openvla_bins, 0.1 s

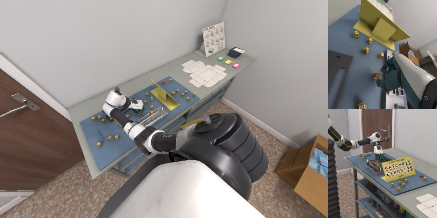R -177 13 789, 1 60 80, 91 -33 24, 15, tips 15 26 124, 15 67 125, 7 44 74, -10 40 66, -21 39 59. Base. Head -46 53. Camera 1548, 0 -60 -80

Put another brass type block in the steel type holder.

128 128 128 128 128 128 39 128 128 128 128 128 128 128 128 128 128 128 128 128 128 128 128 128 128 128 128
